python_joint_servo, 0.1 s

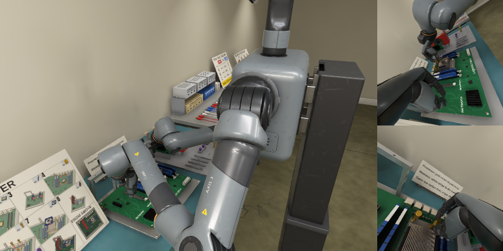R joints 16 19 -52 101 -12 -85 75, 514 -53 77, 1 -1 -100, 95 -30 1, 2, tips 16 35 124, 25 60 125, 6 45 63, -14 43 56. L joints -4 43 -19 127 56 -69 -27, 432 172 117, 0 0 -100, -46 89 0, 0, tips 17 -36 124, 24 -56 125, 6 -44 75, -13 -40 67. Torso joints 780. Base. Camera -33 741 702, 37 -83 -43, -91 -41 0
right.servo_j([0.280, 0.332, -0.906, 1.766, -0.215, -1.482, 1.310])
right.gripper.move(0.002)
right.move_thumb(0.016, 0.035, 0.124)
right.move_index(0.025, 0.060, 0.125)
right.move_middle(0.006, 0.045, 0.063)
right.move_ring(-0.014, 0.043, 0.056)
left.servo_j([-0.065, 0.751, -0.327, 2.219, 0.983, -1.212, -0.476])
left.gripper.move(0.000)
left.move_thumb(0.017, -0.036, 0.124)
left.move_index(0.024, -0.056, 0.125)
left.move_middle(0.006, -0.044, 0.075)
left.move_ring(-0.013, -0.040, 0.067)
torso.move(0.780)
base.move(0.000, 0.000, 0.000)

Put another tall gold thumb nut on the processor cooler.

right.servo_j([0.279, 0.332, -0.906, 1.764, -0.214, -1.481, 1.311])
right.gripper.move(0.007)
right.move_thumb(0.017, 0.030, 0.123)
right.move_index(0.025, 0.062, 0.125)
left.move_middle(0.006, -0.044, 0.076)
